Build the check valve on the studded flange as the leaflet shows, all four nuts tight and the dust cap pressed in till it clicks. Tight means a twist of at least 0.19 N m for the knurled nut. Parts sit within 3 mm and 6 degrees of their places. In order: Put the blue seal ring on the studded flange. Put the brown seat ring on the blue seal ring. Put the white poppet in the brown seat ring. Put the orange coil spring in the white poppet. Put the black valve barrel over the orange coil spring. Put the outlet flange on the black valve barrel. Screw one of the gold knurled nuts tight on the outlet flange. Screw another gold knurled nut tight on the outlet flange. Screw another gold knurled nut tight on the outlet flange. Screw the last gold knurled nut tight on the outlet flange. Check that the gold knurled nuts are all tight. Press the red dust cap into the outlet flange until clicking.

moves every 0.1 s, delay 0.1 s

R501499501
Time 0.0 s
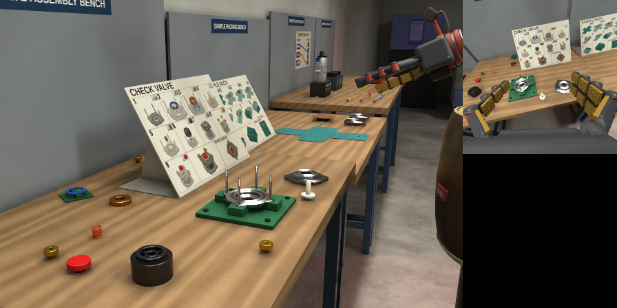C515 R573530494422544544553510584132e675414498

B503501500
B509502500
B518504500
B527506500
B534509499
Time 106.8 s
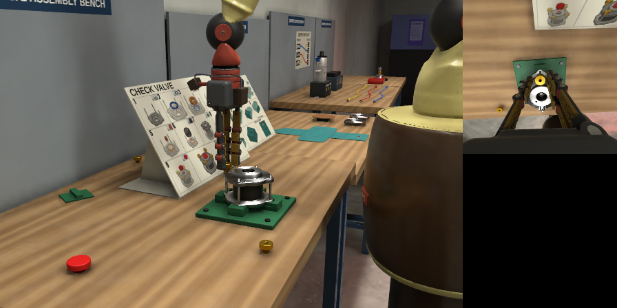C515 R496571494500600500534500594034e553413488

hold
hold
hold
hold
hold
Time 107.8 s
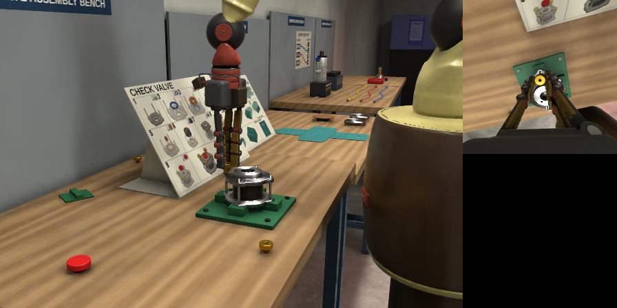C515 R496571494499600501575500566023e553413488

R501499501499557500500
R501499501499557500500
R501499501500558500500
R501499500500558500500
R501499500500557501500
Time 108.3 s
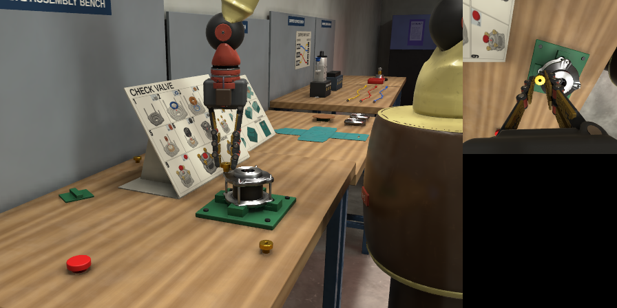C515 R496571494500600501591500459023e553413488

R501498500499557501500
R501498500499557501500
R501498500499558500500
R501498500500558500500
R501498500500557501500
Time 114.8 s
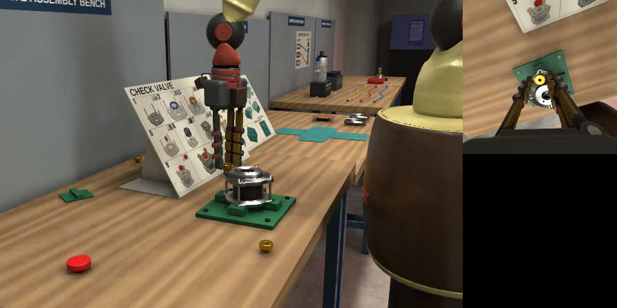C515 R497571494500600500551500586034e554414488

R501499501500477500500
hold
hold
hold
R502498500
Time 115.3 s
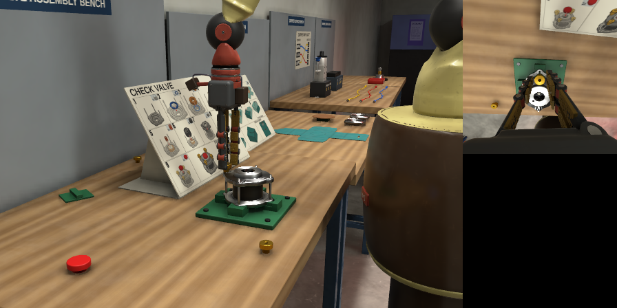C515 R496571494500600500532500595025e554414488

hold
hold
hold
hold
R502498500500512500500
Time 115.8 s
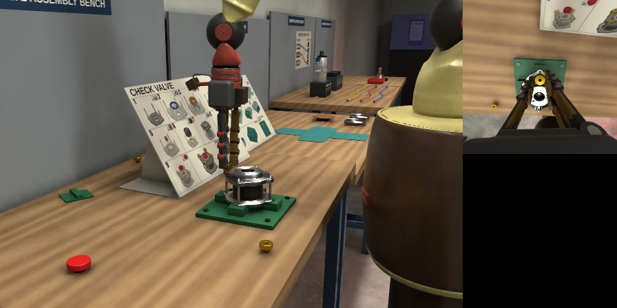C515 R496571494500600500532500595023e554414488

R502498500500534500500
R502498500500551500500
R502498500499557500500
R502498500499558500500
R502498500499558500500
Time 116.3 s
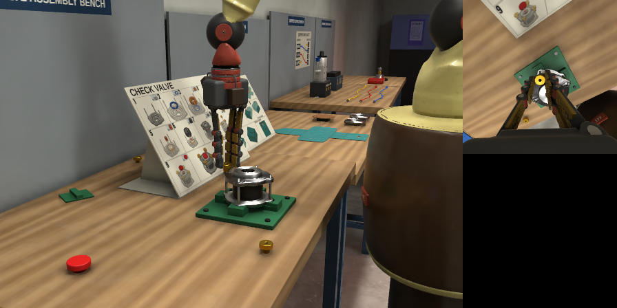C515 R496571494500600500592500540023e554414488

R502498500500558500500
R502498500500559500500
R502498500499559500500
R502498500499558501500
R502498500500558501500
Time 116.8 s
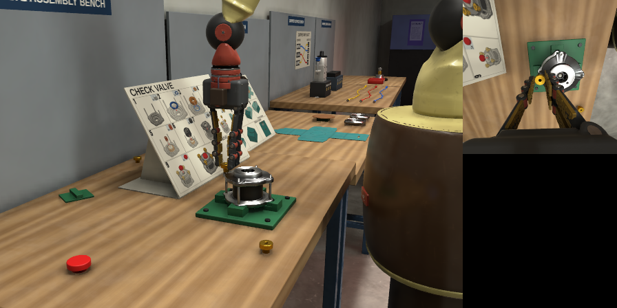C515 R497571494500600500574501433023e554414488

R501498500500558500500
R501498500499558500500
R501498500499558500500
R501498500499557501500
R501498500499557501500
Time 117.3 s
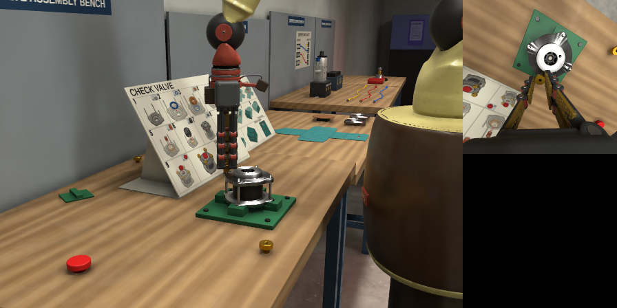C515 R497571494500600501479501402023e554414488

R501498500499557501500
R501498500499558500500
R501498500499558500500
R501498500500557500500
R501498500500557501500
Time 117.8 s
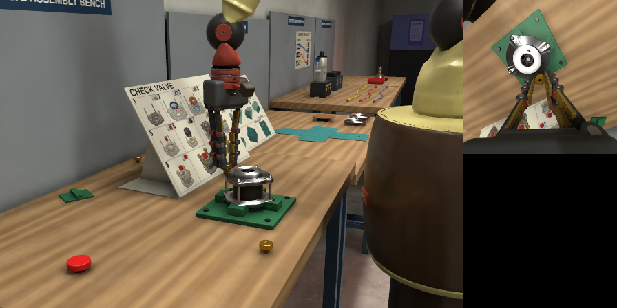C515 R497571494500600500409501459023e554414488

R501498500500557501500
R501498500499557501500
R501498501499558501500
R501498501500558501500
R501498501500557500500
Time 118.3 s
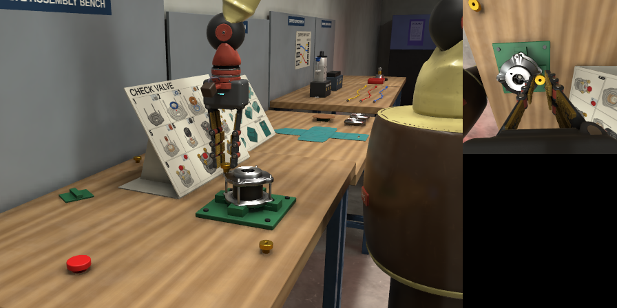C515 R497571494500600500419500558023e555414488

R501498501500557500500
R501498501500557501500
R501497501500545501500
R501497501500523500500
hold
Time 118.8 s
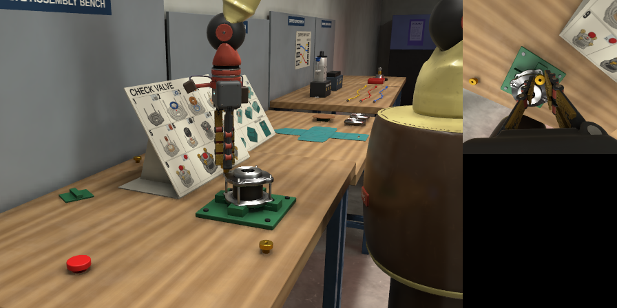C515 R496571494500600500487499599023e555414488

hold
hold
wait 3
Re495498500
hold
hold
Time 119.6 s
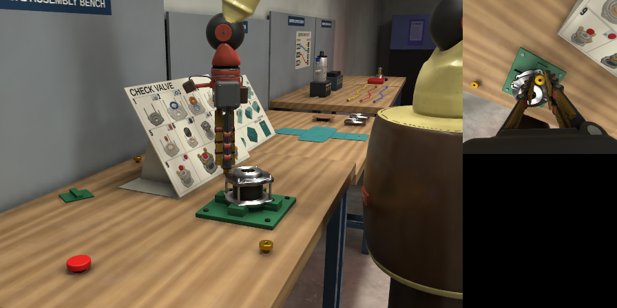C515 R496571494500600500487500599023e554414488

R502497501500500500511
hold
hold
hold
hold
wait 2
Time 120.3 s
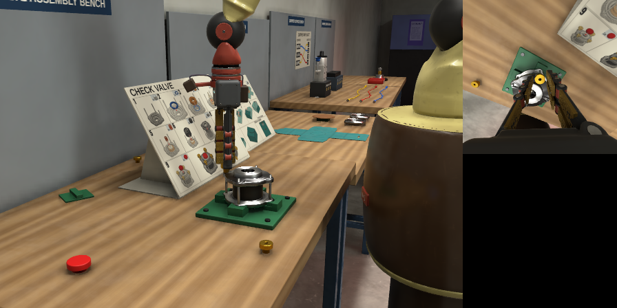C515 R497571494500600501487499599034e554414488

hold
R500498500500496500500
R501498500500477500500
R501498501500456500500
R502499501500445500500
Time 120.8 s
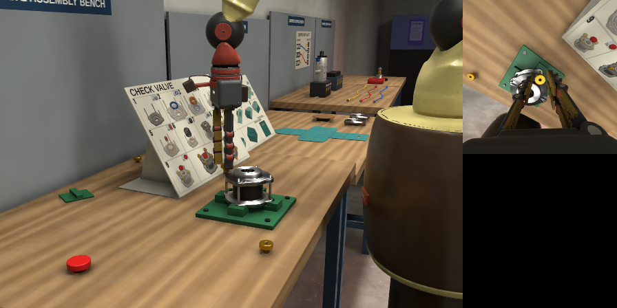C515 R497571494500600501448499585034e554414488

R501499501500443500500
R501499501500443500500
R501499501500443500500
R502499501500443500500
R502498501500443500500
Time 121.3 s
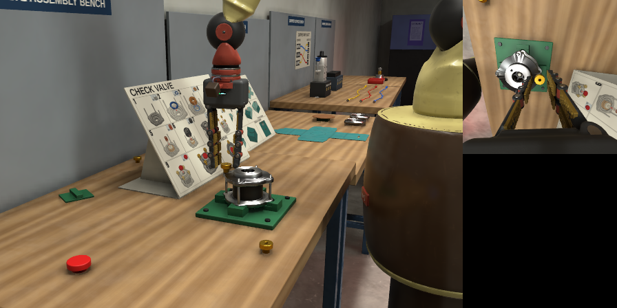C515 R497571494500600500400500498034e554414488

R501498501500443499500
R501498500500443499500
R501499500500442500500
R501499501500442500500
R501498501500443500500
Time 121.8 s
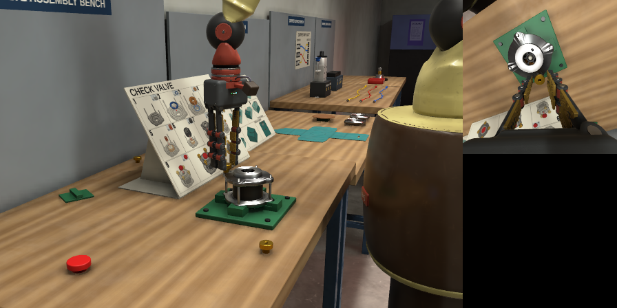C515 R497571494500600500443500418034e554414488

R501498501500443500500
R501498501500443500500
R501499501501443500500
R501499501500443500500
R501499500500443500500
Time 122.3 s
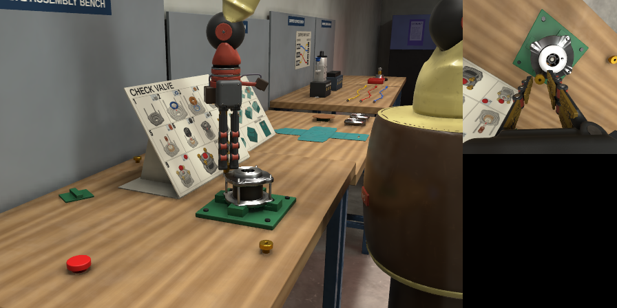C515 R497571494500600500541500409034e554414488

R501498501500443500500
R501498501500442500500
R501498501500442500500
R501499500500443500500
R501499500500443500500
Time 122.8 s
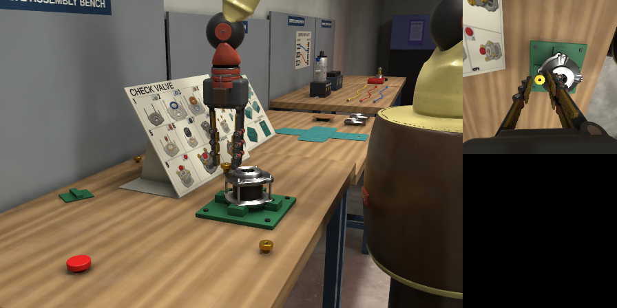C515 R497571494500600500600500500034e554414488

R501498501500443500500
R501498501500443500500
R501498501500443501500
R501499500500443501500
R501498501500446500466
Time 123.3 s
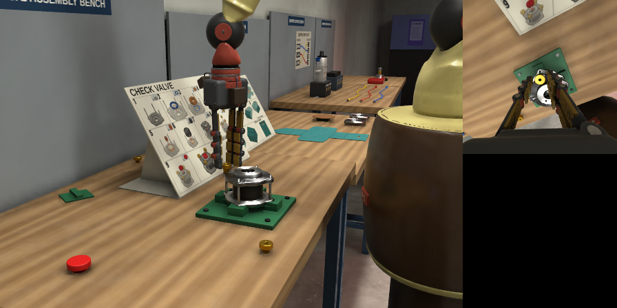C515 R497571494500600500551500586034e555414488

R502499501501465500500
R501499501
R501499500500498500500
hold
hold
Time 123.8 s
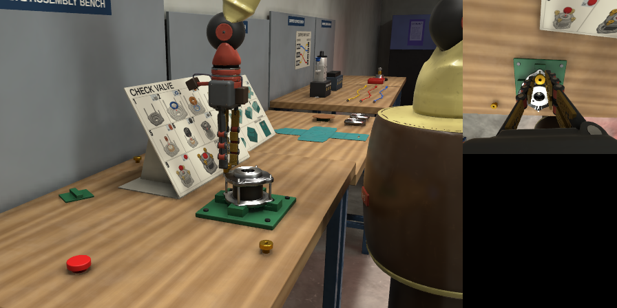C515 R496571494500600501532500595024e555414488

hold
hold
R502498501500504500500
R502498501500523500500
R502498501500545500500
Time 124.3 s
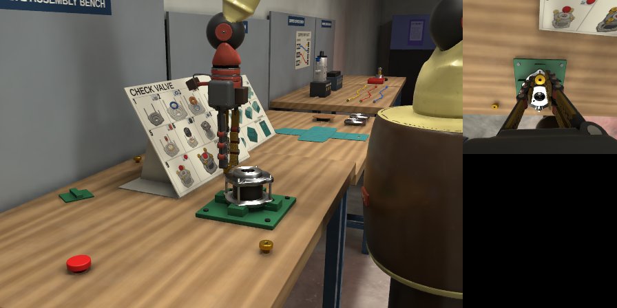C515 R496571494500600501544500590023e555414488

R502498501500555500500
R502498501499557501500
R502498501499557501500
R502498501500558500500
R502498500500558500500
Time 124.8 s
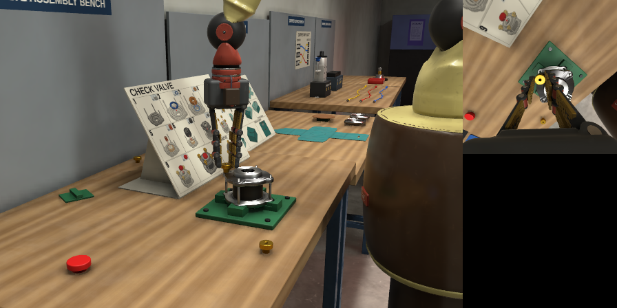C515 R496571494499600501600501498023e555414488

R502498500499557500500
R502498500499557500500
R502498500499557500500
R502498500499557500500
R502498500499557500500
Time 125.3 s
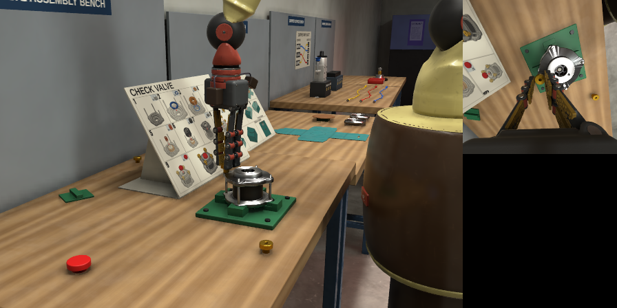C515 R497571494499600501550501413023e555414488

R501498500499558500500
R501498500499558500500
R501498500499557500500
R501498500499557500500
R501498500499557501500
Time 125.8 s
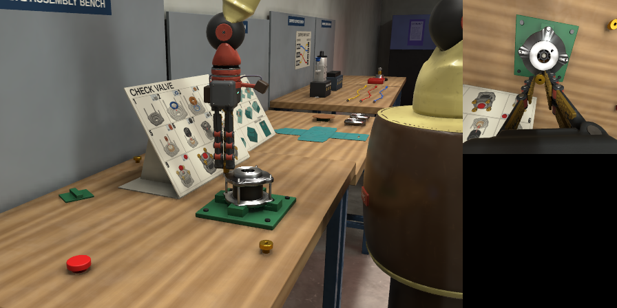C515 R497571494500600501459501409023e555414488

R501498500499558501500
R501498500499558501500
R501498500499557500500
R501498500500557501500
R501498500500557501500
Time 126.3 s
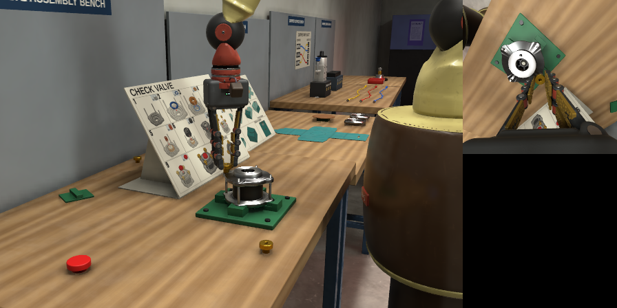C515 R497571494500600501400500500023e555414488

R501498500500557501500
R501498500499558501500
R501498500499558501500
R501498501500557501500
R501498501500557500500
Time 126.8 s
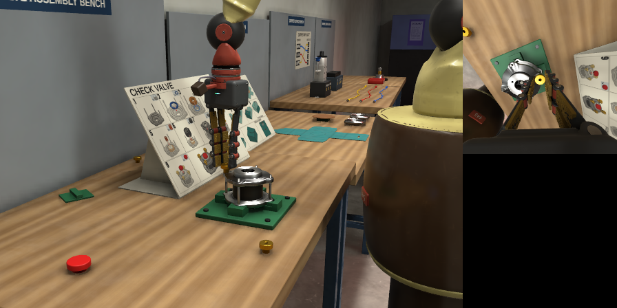C515 R497571494500600500440500580023e555414488

R501498501500554500500
R501498501500534500500
R501498501500513500500
Re492497500
hold
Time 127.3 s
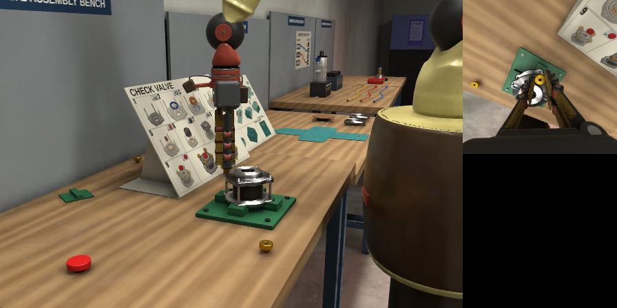C515 R497571494500600500488500599023e554414488

hold
R501498501500500501511
hold
R501498501500500500500
hold
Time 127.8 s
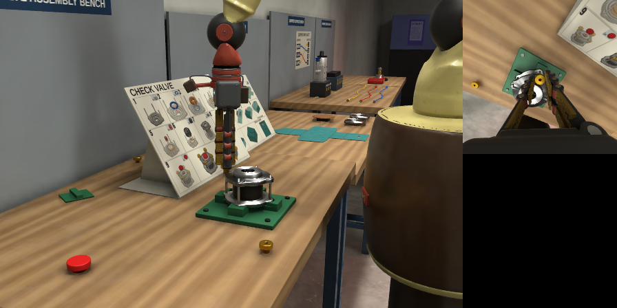C515 R496571494500600500488500599028e554414488

hold
hold
R502498500500496500500
R502498500500479500500
R501498501500460500500
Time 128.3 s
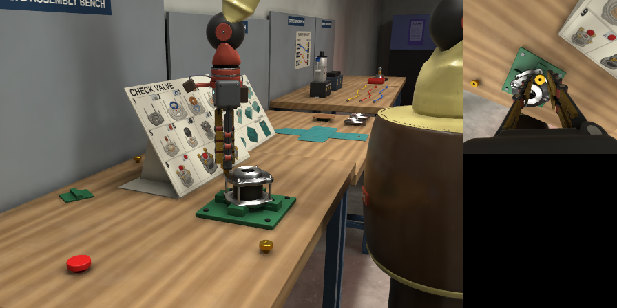C515 R497571494500600500476500597034e554414488

R501499501500450500500
R501499501500447500500
R501499501500447500500
R501498501500448500500
R501498501500448500500
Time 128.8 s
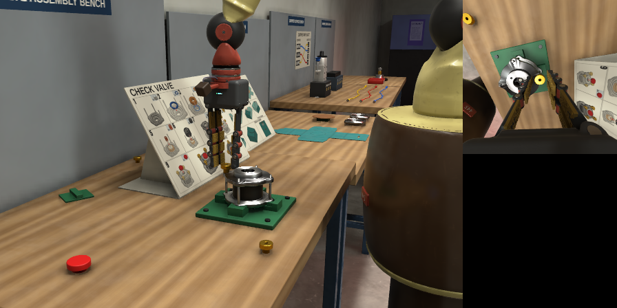C515 R496571494500600500404500529034e554414488

R502498500500448500500
R502499500500448500500
R501499501500447500500
R501498501501447500500
R501498501501448500500
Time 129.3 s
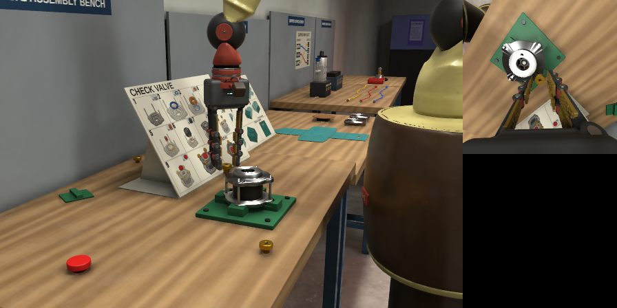C515 R497571494499600501421500439034e555414488

R501498500500448500500
R501499501500448499500
R501499501500448499500
R501499501500447500500
R501498501500447500500
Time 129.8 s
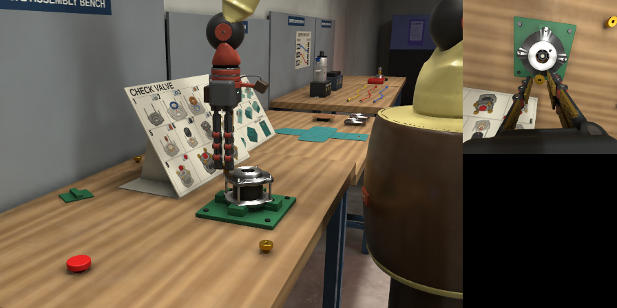C515 R497571494500600500494500400034e554414488

R501498501500448500500
R501498501500448500500
R501499501500448500500
R501499500500448500500
R501499500500451500466
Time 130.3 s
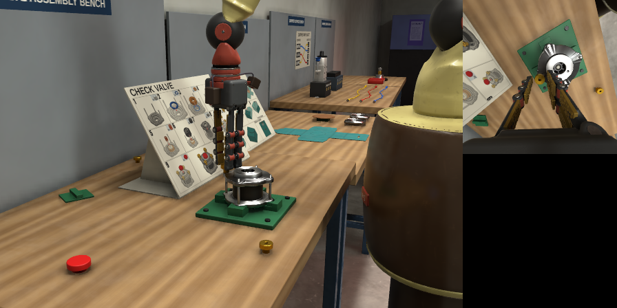C515 R497571494500600500583500445034e554414488

R501498501500468501500
R501498501
hold
hold
hold
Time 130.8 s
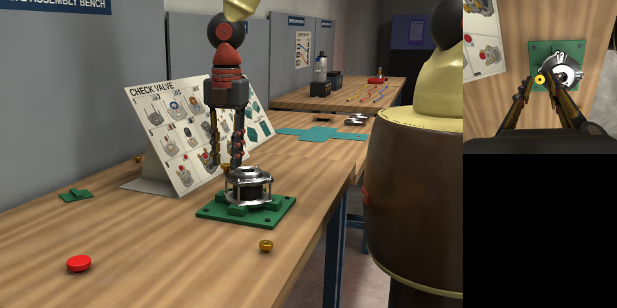C515 R497571494500600500592500461034e555414488

hold
hold
hold
hold
R502498501500503500500
